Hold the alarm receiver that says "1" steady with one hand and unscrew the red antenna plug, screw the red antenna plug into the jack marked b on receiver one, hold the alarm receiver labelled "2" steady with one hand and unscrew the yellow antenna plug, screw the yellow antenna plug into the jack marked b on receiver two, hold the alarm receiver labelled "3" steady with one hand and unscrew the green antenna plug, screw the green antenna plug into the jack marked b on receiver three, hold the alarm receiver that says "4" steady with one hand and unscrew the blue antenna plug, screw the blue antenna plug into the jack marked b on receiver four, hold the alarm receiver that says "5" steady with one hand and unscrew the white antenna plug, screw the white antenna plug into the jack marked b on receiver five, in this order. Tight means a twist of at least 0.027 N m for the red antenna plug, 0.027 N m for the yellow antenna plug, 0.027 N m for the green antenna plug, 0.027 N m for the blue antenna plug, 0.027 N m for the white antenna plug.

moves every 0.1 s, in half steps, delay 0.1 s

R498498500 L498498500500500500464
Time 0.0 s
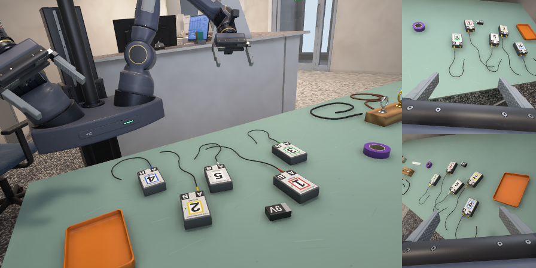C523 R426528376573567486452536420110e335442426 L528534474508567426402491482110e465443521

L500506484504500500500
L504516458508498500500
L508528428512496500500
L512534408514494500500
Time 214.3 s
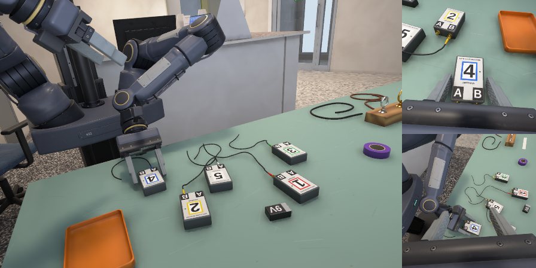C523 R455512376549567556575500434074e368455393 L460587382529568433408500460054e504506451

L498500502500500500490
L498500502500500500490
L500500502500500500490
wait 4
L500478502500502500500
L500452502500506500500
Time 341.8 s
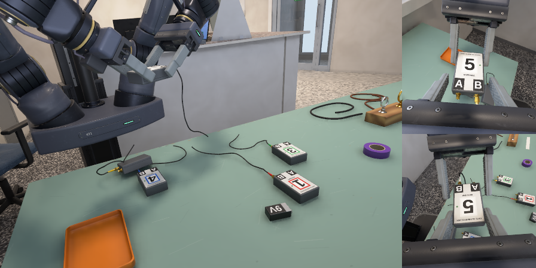C523 R467522386550566556575500434055e374457392 L471522391450565443425499566073e482449493

L492500492504500496460
L496500498500500498460
hold
hold
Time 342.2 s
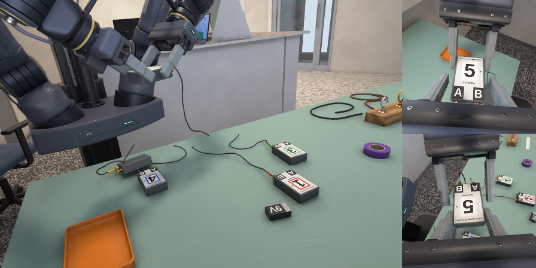C523 R467522386550566556575500434055e374457392 L470522390451567444425500566062e481449492

L498498502500500500460
L496498502500500500490
L496498502500500500490
L498498502500500500490
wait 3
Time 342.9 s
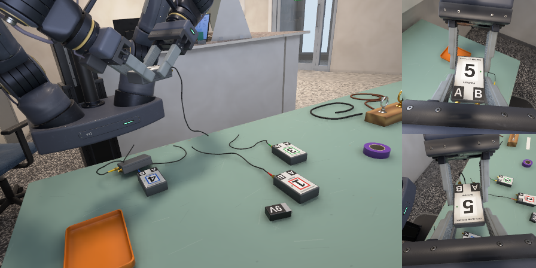C523 R467522386549566556575500434055e374457392 L470522390451567444425500566054e481449492

hold
R498498502500500500520
hold
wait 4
R496494498
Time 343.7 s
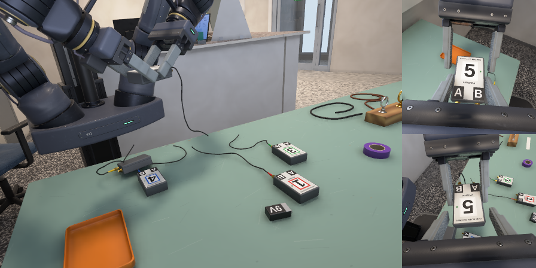C523 R467522386550566556575500434075e374457392 L470522390451567444425500566054e481449492

R482478482
R464458466
R444450456
R432448454 L500502500500498500500
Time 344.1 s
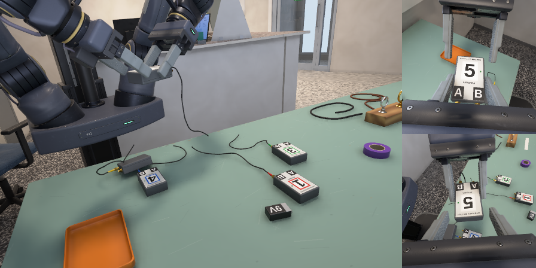C523 R462517381550566556575500434075e370455392 L470522390451567444425500566054e481449492

R428454456 L514516494500486500500
R436464466 L532536490500470500500
R448472474498500502500 L548552486500456500500
R458478480 L560566482500446500500
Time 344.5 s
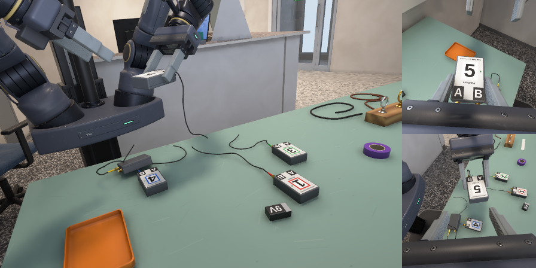C523 R448508372550566556575500434075e363453394 L475527388460567438416500554054e482450491

R476486490 L570580480500440500500
L572592482500438498500
L566600484500446498500
L560606488500456498500
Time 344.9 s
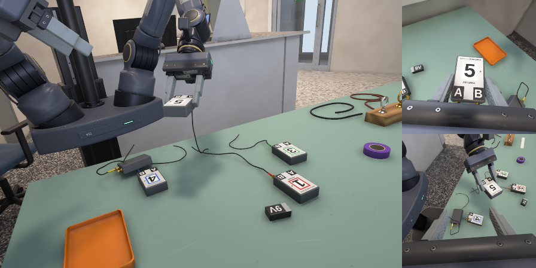C523 R443506370549567555575500434075e362453394 L489545383489567427401500515054e490457485

L550604492500466500500e600602484
L538594494500476500500
L528584494498482500500
L522578494498486500500
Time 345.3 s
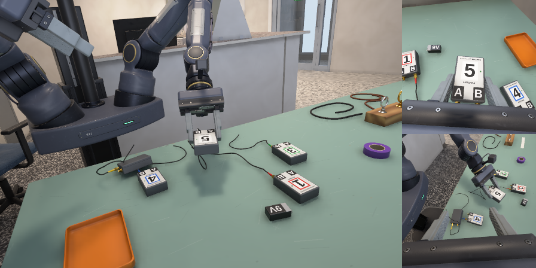C523 R444506370549567555575500434075e362453394 L499567381506568427400500492054e508477482

L516568496498490500500
L510558498500494498500
L506548502500496498500
L500538502
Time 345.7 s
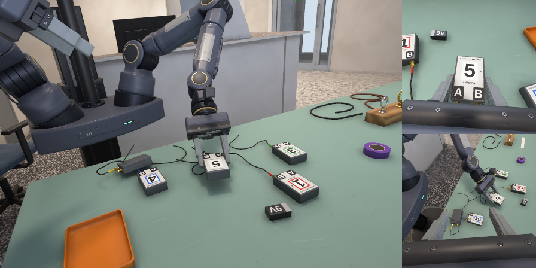C523 R444506370549567555575500434075e362453394 L502581380511567427401501486054e515492480

L500530502
L500520500
hold
hold
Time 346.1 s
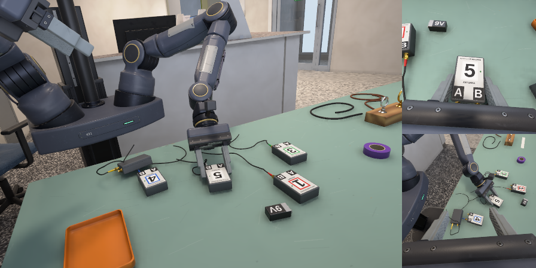C523 R444506370549567555575500434075e362453394 L503587380511567427401501485054e517498480

hold
L498500502500498500520
hold
L498500502500500500500
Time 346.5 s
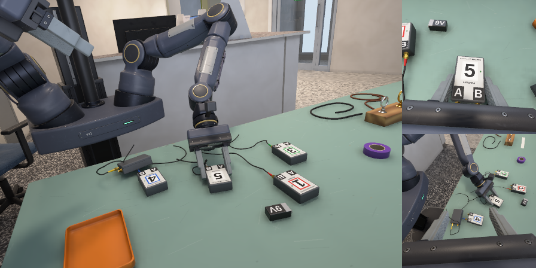C523 R444506370549567555575500434075e362453394 L503587380512567427401501484058e517498480

hold
hold
hold
L500492502
L498468510
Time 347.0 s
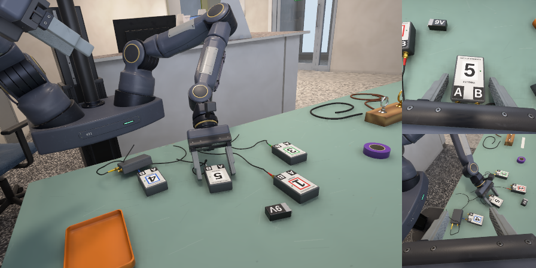C523 R444506370549567555575500434075e362453394 L503587380512567427401501485074e517498480

L496442520
L494418530
L492404536
L492406540
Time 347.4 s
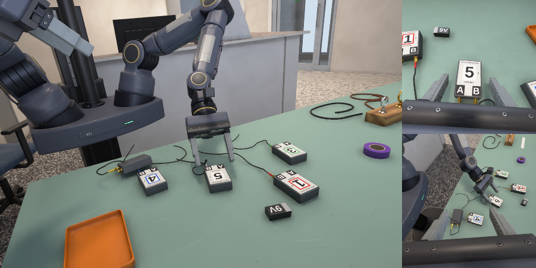C523 R444506370549567555575500434075e362453394 L502574385512567427401501485074e511481487

L492414542
L492426542
L492436538
L494450532
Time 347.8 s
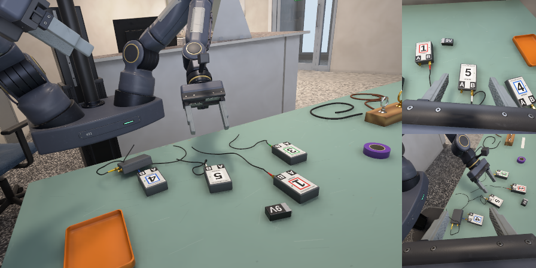C523 R444506370549567555575500434075e362453394 L501556394512567427401501485074e500464496

L494460526
L496476516
hold
hold
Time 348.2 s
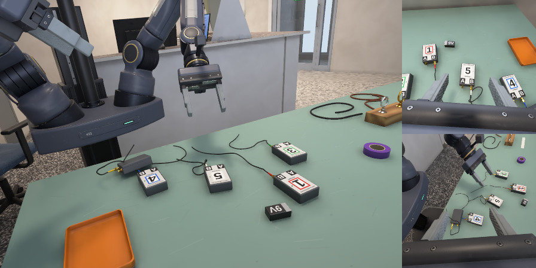C523 R444506370549567555575500434075e362453394 L500549398512567427401500485074e494458499

hold
L474510506498516496496
L448522512498534494500
L424534520496550490500
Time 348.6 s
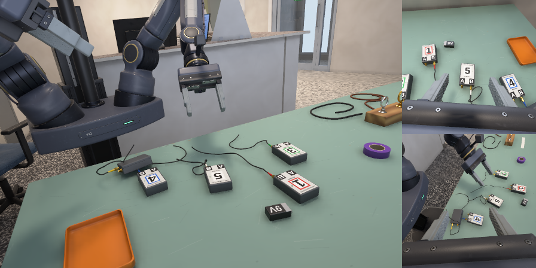C523 R444506370549567555575500434075e362453394 L496551398507566426400502493073e498461501

L410538522494560488500
L402542524494566488500
L400542526494568488500
L404542528496566488500
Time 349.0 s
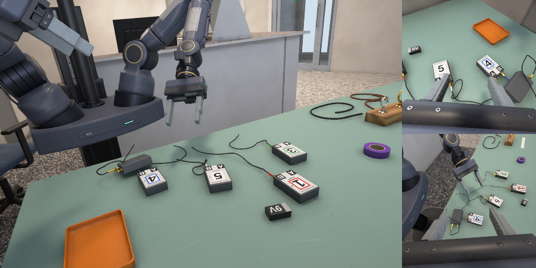C523 R444506370549567555575500434075e362453394 L478560403479564426407511536070e508473503

L414538526496560488500
L422534524496552490500
L434528522496544492500
L448522518498536494500
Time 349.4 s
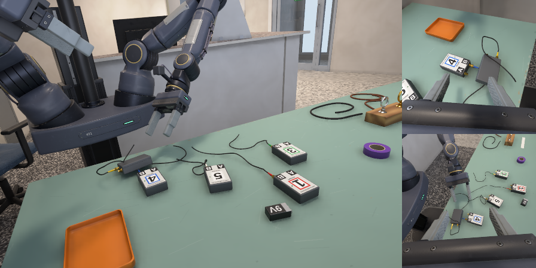C523 R444506370549567555575500434075e362453394 L460568408456565438431520569070e512479497

L458518514500530494500
L476510508500516496500
hold
R498498502
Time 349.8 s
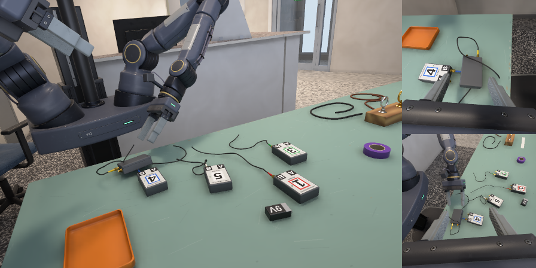C523 R444506370549567555575500434075e362453394 L453571410448566445444523580070e512480493

L498498502500500500500
L498502500
L492518494
L484534486
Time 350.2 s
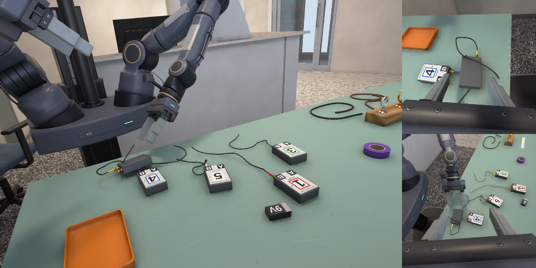C523 R444506370549567555575500434075e362453394 L453573410448566446445523580070e513481492

L482542482
L484540484
L486534488
L488528490
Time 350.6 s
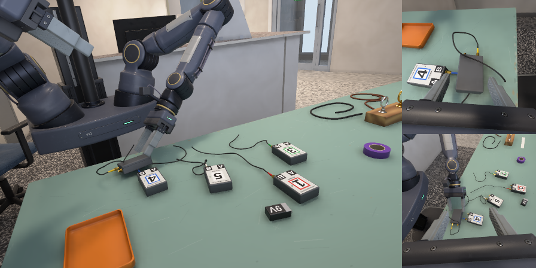C523 R444506370549567555575500434075e362453394 L449581406448566446444522580070e515490484

L492520492
L494514496
L496508500
hold
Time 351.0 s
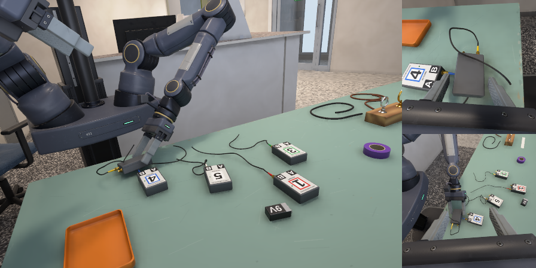C523 R444506370549567555575500434075e362453394 L448585405448566446444523580070e516494482

hold
L500498502500500500460
L498498502500500500460
L498498500500500500460
hold
L500500502500500500460
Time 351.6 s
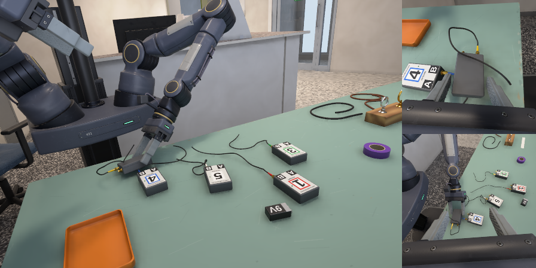C523 R444506370549567555575500434075e362453394 L448585405448566446444522580055e516494481

L500500502500500500490
L500500502500500500490
L500500502500500500490
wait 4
L500486502496500502500
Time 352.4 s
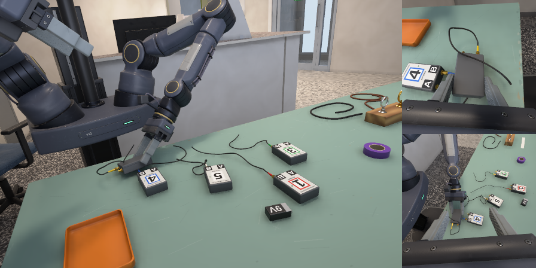C523 R444506370549567555575500434075e362453394 L448585405448566446444522580054e516494482

L500472502494502506500
L498458502492504510500
L498448500490504514500
L502440500488504516500
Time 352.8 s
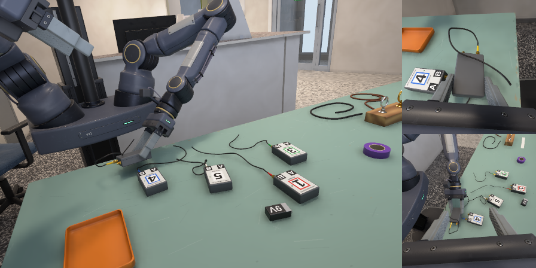C523 R444506370549567555575500434075e362453394 L448577405443560443444523580054e518494488

L506434496486504518500
L510434492484504520500
L514436488482506520500e516538548
L518436486472512510500e516550546
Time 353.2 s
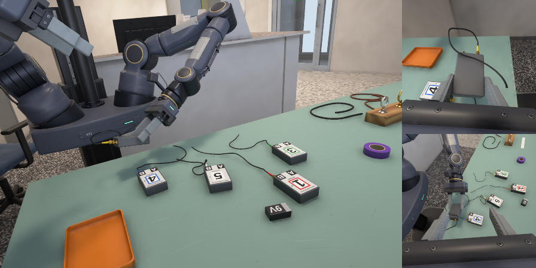C523 R444506370549567555575500434075e362453394 L450563403434545440444524579054e520498499

L520438484458518498500e514556538
L522440482444524488500e514570532
L524442480434526480500
L526442480422526472500
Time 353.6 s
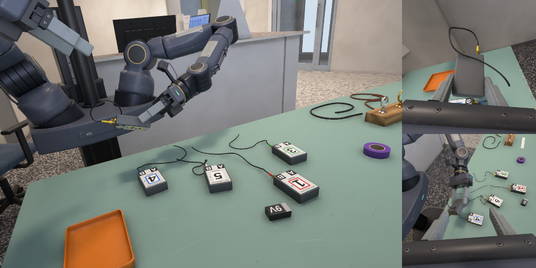C523 R444506370549567555575500434075e362453394 L455551400426527438460556572054e523511506

L526440480416524466500
L526442480410518464500
L526440480404516460500
L528442480404510460500
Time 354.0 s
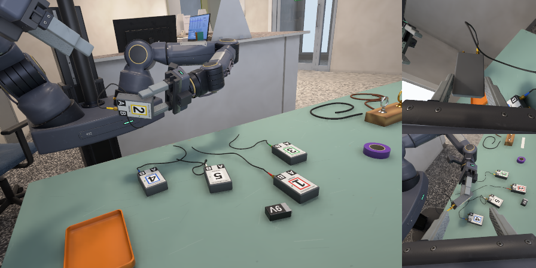C523 R444506370549567555575500434075e362453394 L461539395421507439490597524054e523532508

L526442480402506458500e480606474
L526444482400500458500
L524448484404496460500
L520452486408490460500
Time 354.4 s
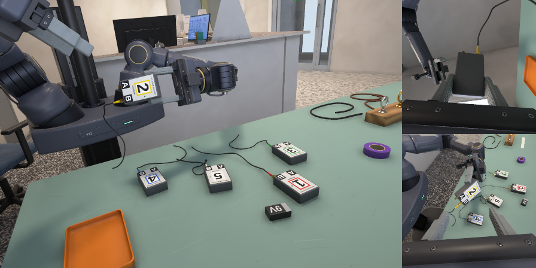C523 R444506370549567555575500434075e362453394 L467527391419488442519587455054e518552501

L518456486412488462500
L516462488420486464500
L514470492428484468500
L510476494438484472500e484524476
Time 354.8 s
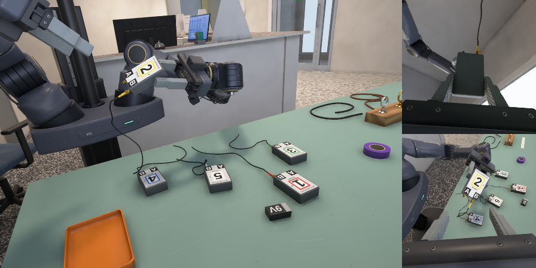C523 R444506370549567555575500434075e362453394 L471520388420476445543540419054e512563493

L508480496448486476500e494508482
L504486498470492486500e500498490
hold
hold
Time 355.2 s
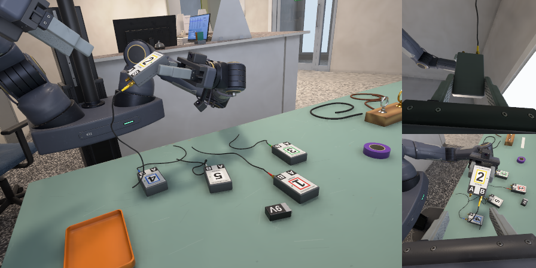C523 R444506370549567555575500434075e362453394 L473517387420471447552514415054e512563491

hold
hold
hold
hold
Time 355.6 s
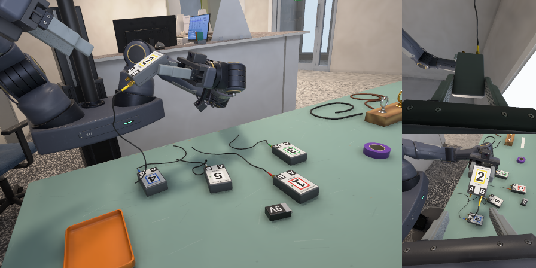C523 R444506370549567555575500434075e362453394 L472517387420471447552514415054e512563491

hold
hold
hold
hold
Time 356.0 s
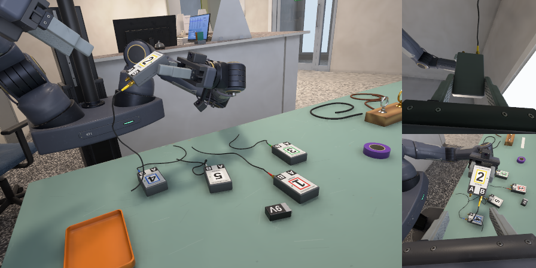C523 R444506370549567555575500434075e362453394 L472517387420471447552514415054e512563491

hold
hold
hold
hold
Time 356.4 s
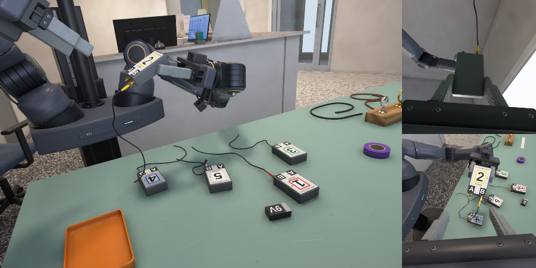C523 R444506370549567555575500434075e362453394 L472517387420471447552514415054e512563491

hold
hold
hold
hold
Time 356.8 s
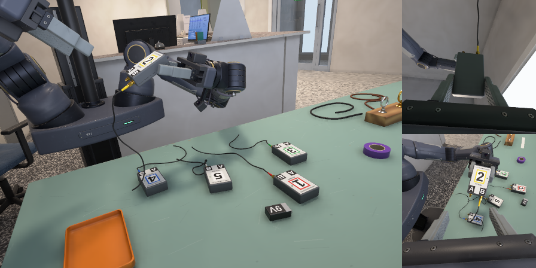C523 R444506370549567555575500434075e362453394 L472517387420471447552514415054e512563491

hold
hold
hold
hold
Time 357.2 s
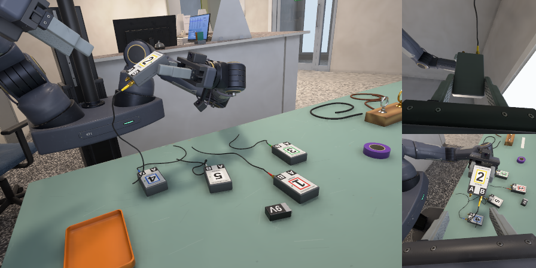C523 R444506370549567555575500434075e362453394 L472517387420471447552514415054e512563491

hold
hold
hold
hold
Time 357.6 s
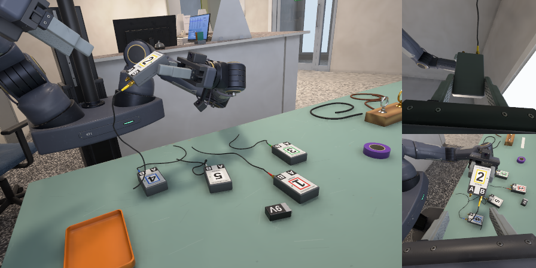C523 R444506370549567555575500434075e362453394 L472517387420471447552514415054e512563491

hold
hold
hold
hold
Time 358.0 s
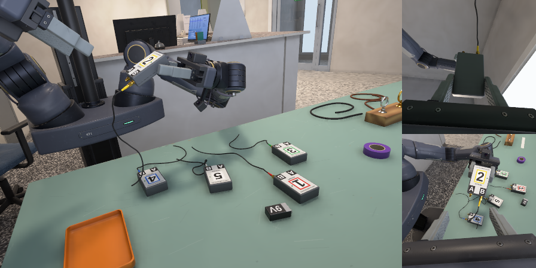C523 R444506370549567555575500434075e362453394 L472517387420471447552514415054e512563491

hold
hold
hold
hold
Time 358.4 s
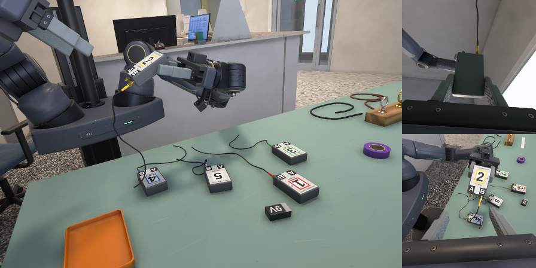C523 R444506370549567555575500434075e362453394 L472517387420471447552514415054e512563491

hold
hold
hold
hold
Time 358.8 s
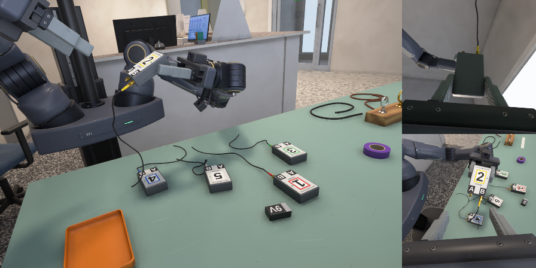C523 R444506370549567555575500434075e362453394 L472517387420471447552514415054e512563491

hold
hold
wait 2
R500500502502500498476
R506508506512506488500
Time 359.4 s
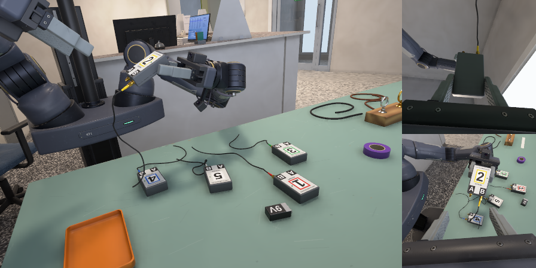C523 R444506370549567556575500434075e362453394 L472517387420471447552514415054e512563491

R516518510522514480500
R520524512530518474500
R522526512534520468500
R522524512536520466500
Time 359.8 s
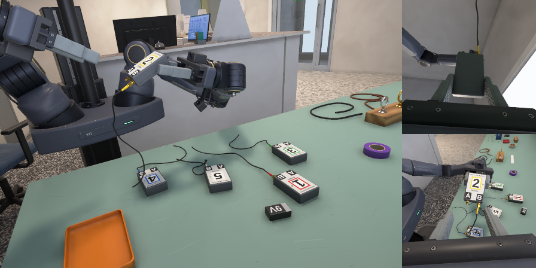C523 R448511372566544560567501425050e358456390 L472517387420471447552514415054e512563491

R522524512536520466500
R524526510536520466500
R522526510536520466500e490552448
R522526510536518464500
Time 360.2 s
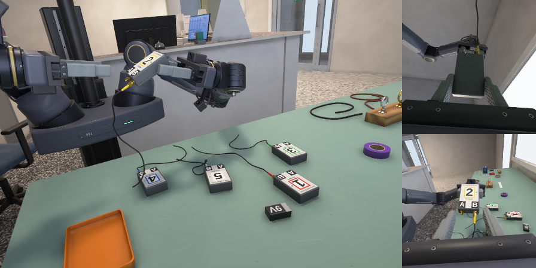C523 R453516374582510557556507418051e356464382 L472517387420471447552514416054e512563491

R520524510534516464500
R520526510530512462500
R518522510526508464464
R514518508520506468500
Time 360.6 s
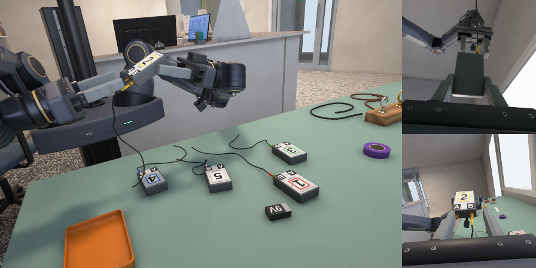C523 R458522376585475547551511415051e357480370 L472517387420471447552514416054e512563491

R510516508516504472500
R508512506512502480500
R506508506510502486500
hold
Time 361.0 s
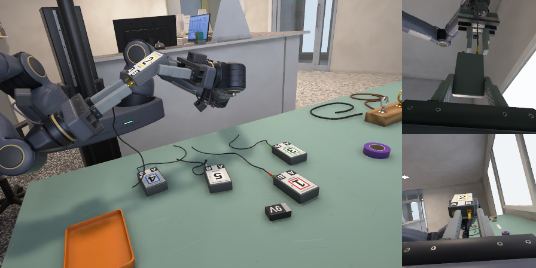C523 R460524377580458542551512415015e360493364 L472517387420471447552514416054e512563491

hold
hold
R504496504504498502500
R510492506506496504500
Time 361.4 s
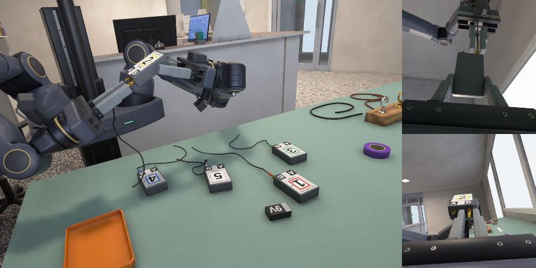C523 R460524377580457541551513415015e360493364 L472517387420471447552514415054e512563491

R510490506506496504500
R506492506506496502500
R502496504
hold
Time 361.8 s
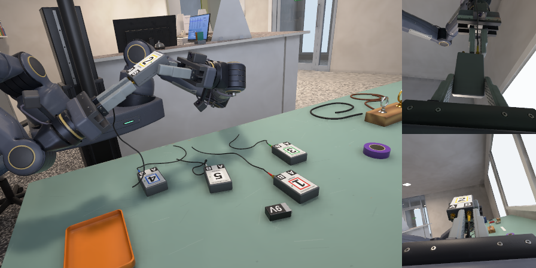C523 R462523378580456542553517417015e361493364 L472517387420471447552514415054e512563491

hold
R498498502500500502486
hold
hold
hold
